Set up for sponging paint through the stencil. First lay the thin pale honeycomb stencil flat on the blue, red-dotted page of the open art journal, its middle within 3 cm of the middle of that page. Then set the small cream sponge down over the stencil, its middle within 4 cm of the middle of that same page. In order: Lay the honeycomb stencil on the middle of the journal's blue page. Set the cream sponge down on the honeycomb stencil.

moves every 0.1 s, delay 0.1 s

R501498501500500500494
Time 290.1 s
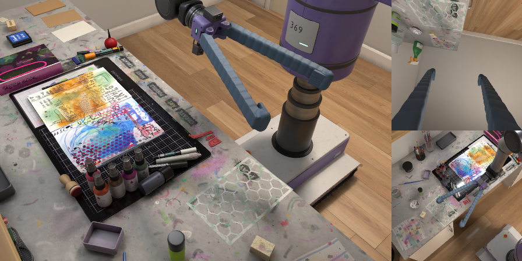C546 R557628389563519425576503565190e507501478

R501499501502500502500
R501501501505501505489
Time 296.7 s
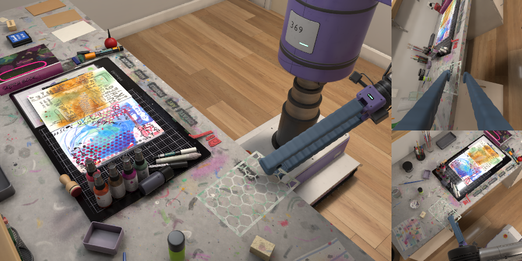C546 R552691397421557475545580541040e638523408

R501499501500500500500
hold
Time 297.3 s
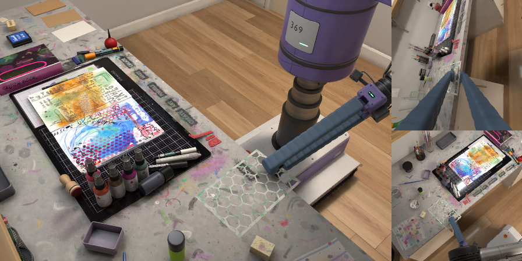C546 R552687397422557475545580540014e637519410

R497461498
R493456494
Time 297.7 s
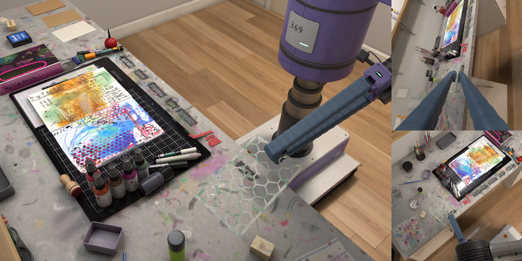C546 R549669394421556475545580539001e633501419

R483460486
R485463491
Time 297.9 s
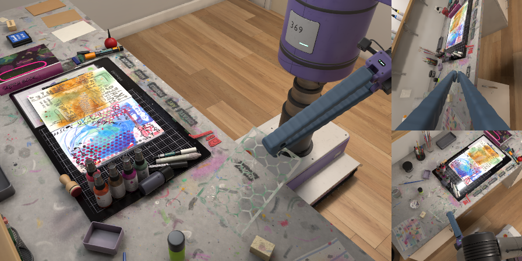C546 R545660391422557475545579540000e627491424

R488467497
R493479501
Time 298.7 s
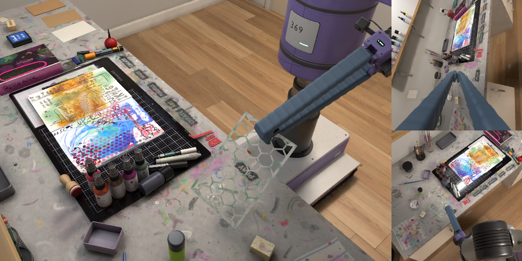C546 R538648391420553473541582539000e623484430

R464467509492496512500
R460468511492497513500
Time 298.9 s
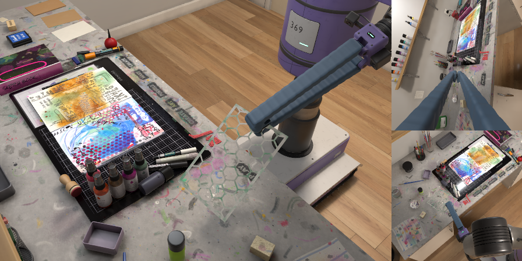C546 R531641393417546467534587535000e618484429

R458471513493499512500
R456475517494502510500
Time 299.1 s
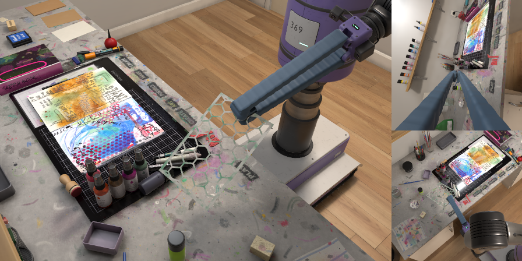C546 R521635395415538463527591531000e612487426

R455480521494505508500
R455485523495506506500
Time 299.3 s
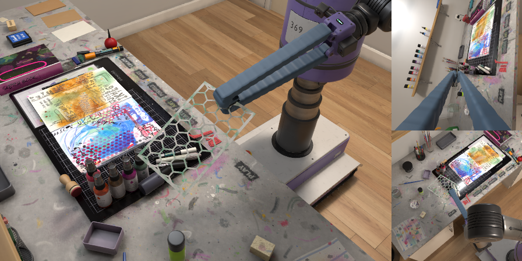C546 R511631400412532465523594527000e604489425

R455489525496508504500
R455492528497509502500
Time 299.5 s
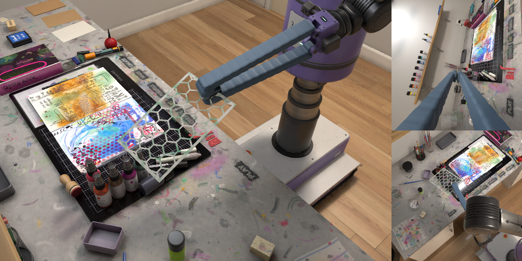C546 R501629405409528468522595522000e595491425

R457495528498508501500
R456497529499508499500
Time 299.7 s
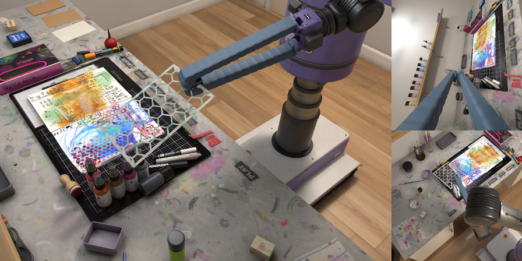C546 R492628411408528474523595520000e587491427

R456500529500508498500
R457503529501507497500
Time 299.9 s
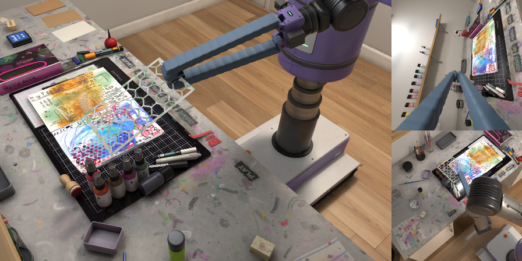C546 R482628417407529479526595518000e578489430

R457505527502506496500
R456509525504504494500
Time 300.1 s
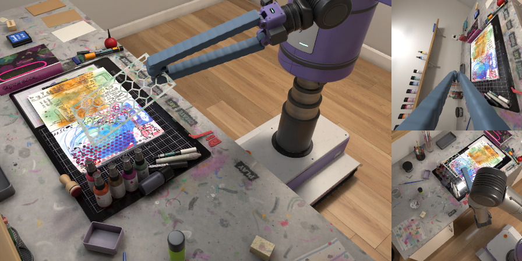C546 R472630423407532484529594518000e569487435

R457513523505501493500
R459519520506497491500
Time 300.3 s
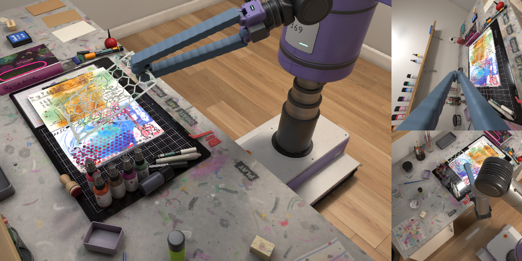C546 R462633428408537487534592521000e560485442

R463524518507494489500
R471529519507492487500
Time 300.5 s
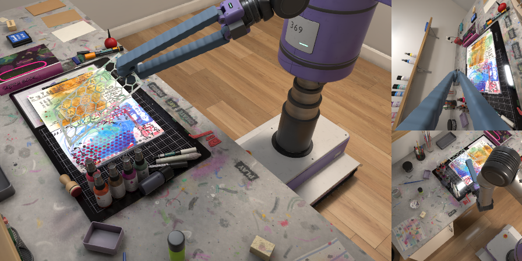C546 R453638432411544486539588528000e550483450

R480534519506491486500
R493536515504493490500
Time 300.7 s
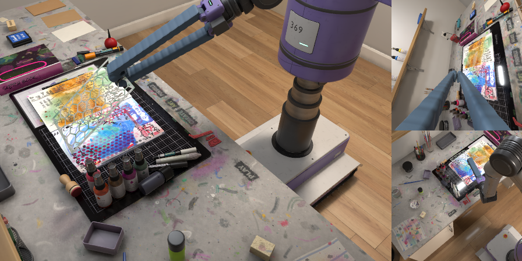C546 R448646436417554483546582534000e541481459

R505535510
R512532508
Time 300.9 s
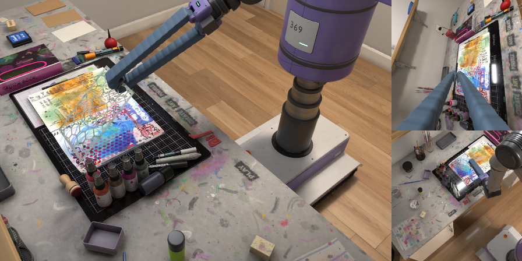C546 R449654438420557481548579537000e535485459

R514530510
R515532511
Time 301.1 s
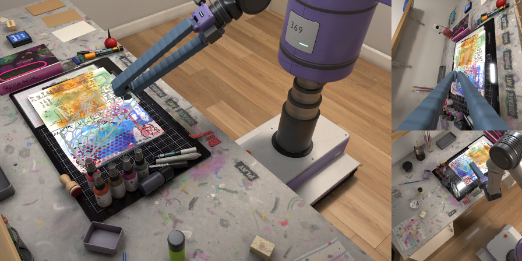C546 R452661440420556481548580536000e532493455

R515537512
R511532509
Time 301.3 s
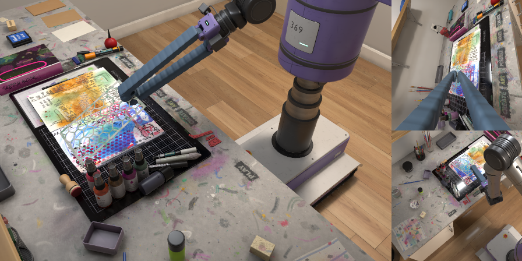C546 R455669442419555480547581535003e527504450

R506522506
R504513504
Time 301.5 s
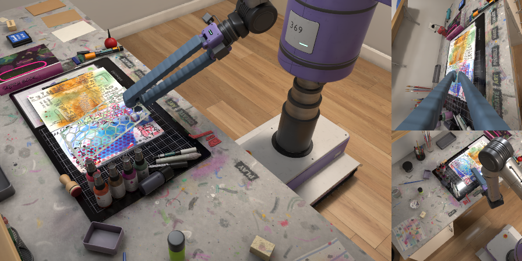C546 R456674443419555479546582535005e525510447

R503508503503501498510
R502504502
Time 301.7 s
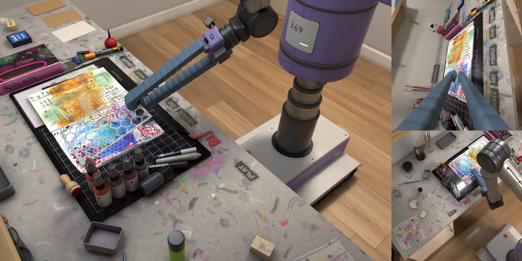C546 R457676444419555480547581535009e525513446

hold
R500498500502500499500
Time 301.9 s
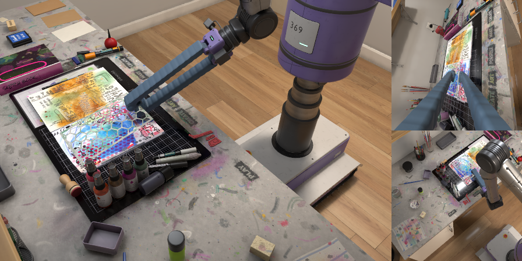C546 R457677444419556481547580536016e525512446

R501498501
R505498504
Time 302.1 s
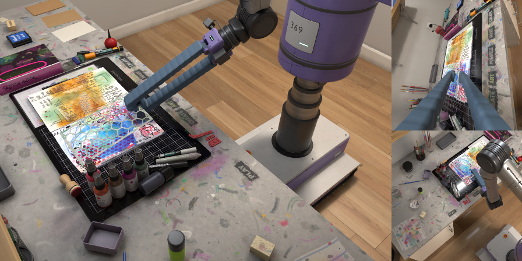C546 R457677444420557481548580537016e526511446

R510497508
R515497512
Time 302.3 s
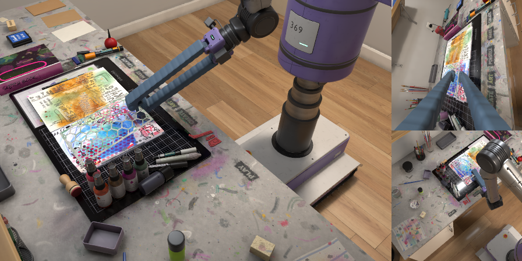C546 R459677445420557481548580537016e526511445

R517497513
R511497509
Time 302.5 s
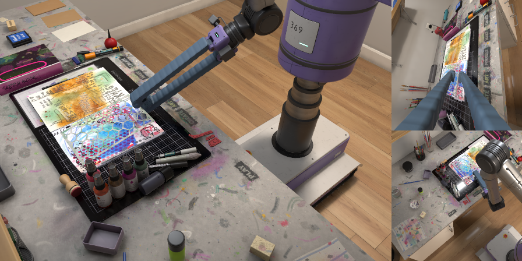C546 R463676448420557481548580537016e526512445

R504498504
hold
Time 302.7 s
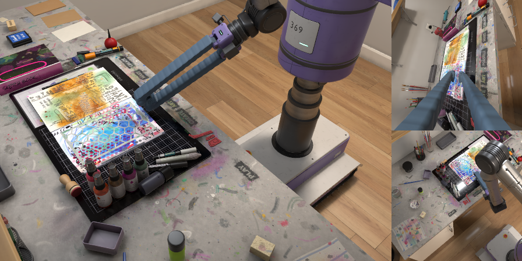C546 R463676449420557481548580537016e526513444

hold
hold
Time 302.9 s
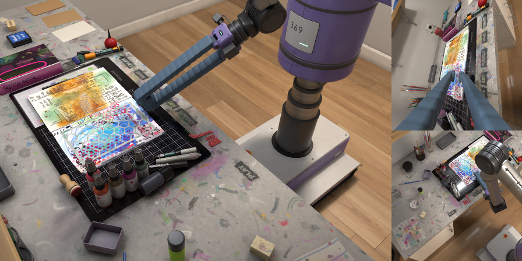C546 R464676449420557481548580537016e526513444

hold
R504493497503499501504
R509487492507497503513
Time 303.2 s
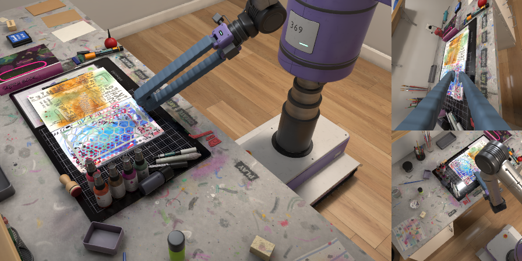C546 R464675449420557482547579539016e528512443

R516481482511494504500
R521479473514491505509
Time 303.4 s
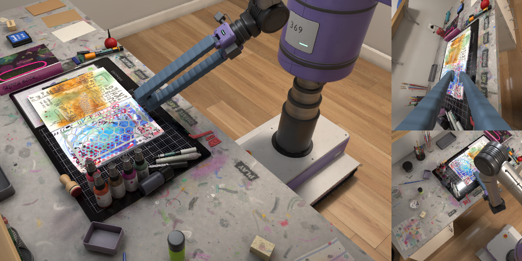C546 R466673447419556483544578544029e535509440

R524481467514489506500
R525484463512487506507
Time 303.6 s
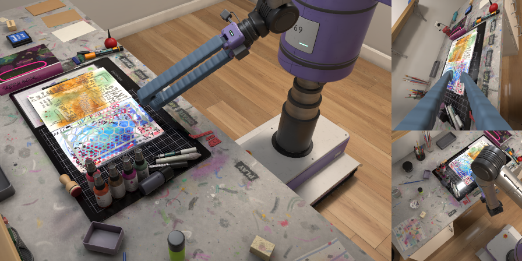C546 R471668440418555482537574556037e545505435

R524488462511486506500
R525490462510485506507
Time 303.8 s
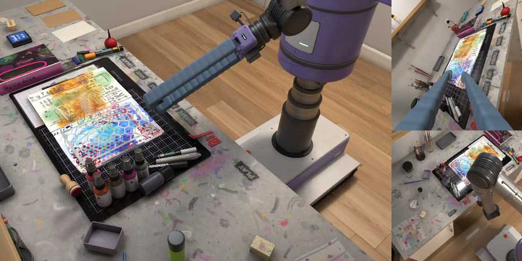C546 R476666432418553479528570566044e553505430

R526491462509485506500
R526492462509484505508
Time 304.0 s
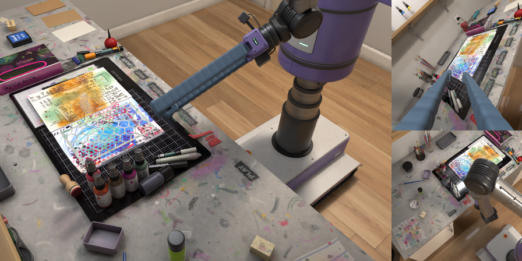C546 R482664423418551474517566573051e559505427

R527494462509484505500
R527495462508484505508
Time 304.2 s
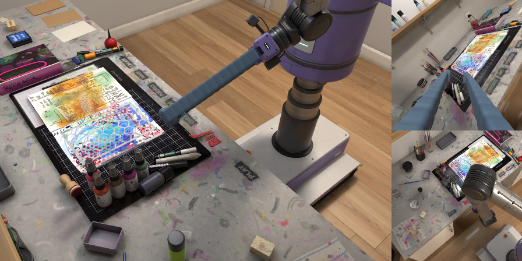C546 R488663415419550468506560579059e565504425

R528497461508484506500
R529498462509484506508
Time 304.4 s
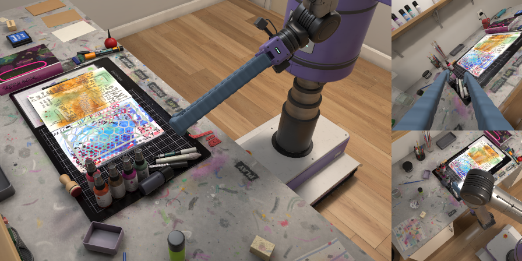C546 R494662406421549462494555583067e570505422

R530499463509484505500
R530500463509483505505
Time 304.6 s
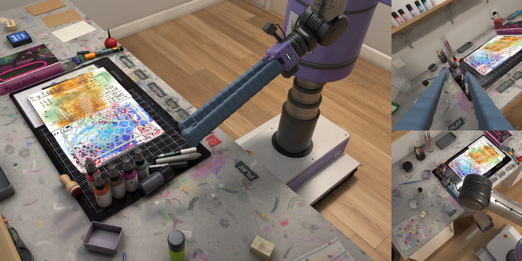C546 R500662397424548457482548586075e575505421

R529502462508483505500
R528503462508484505500
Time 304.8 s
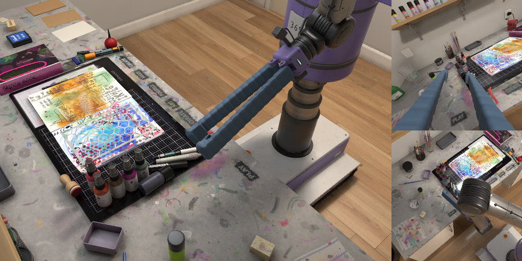C546 R506663389427548451469541586080e578506419

R529504462509484505500
R529505462509484505500
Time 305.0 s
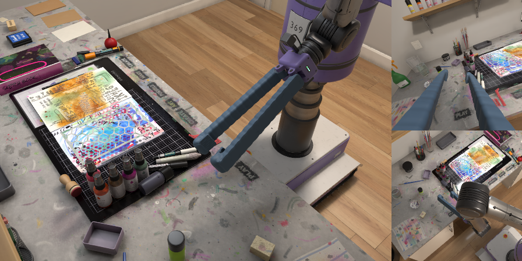C546 R513664381431548446458534584080e582506418

R528507462509484505500
R528507462508483505500
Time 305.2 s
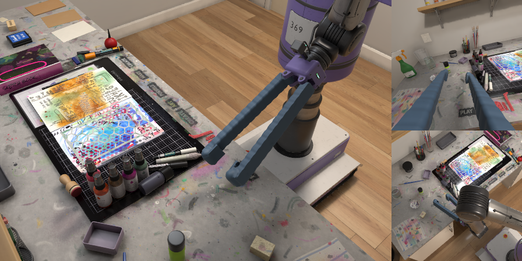C546 R519665372435550442447525581080e585506417

R528507462508483505500
R528507462508483505500
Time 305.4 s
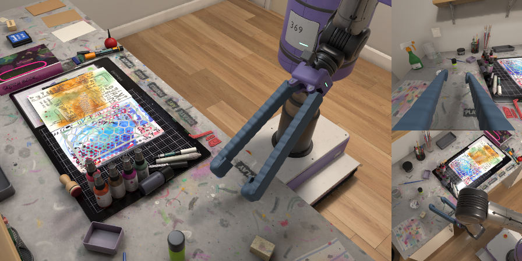C546 R525667364440551438437518575080e587506417

R529507462509483505500
R528507464508484504500
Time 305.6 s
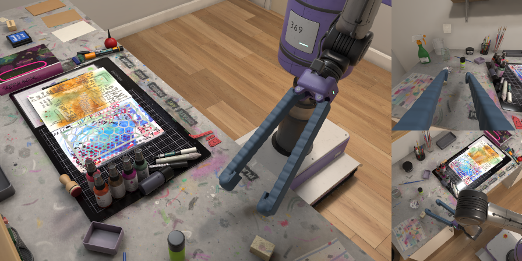C546 R531669355445552435427510568080e588505417

R523505471506487503500
R517504479505490502500
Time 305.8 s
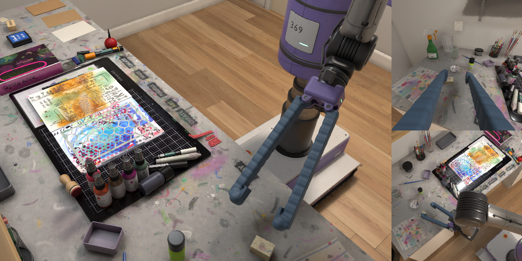C546 R537671347451554432420503560080e590505417

R509501489503494501500
hold
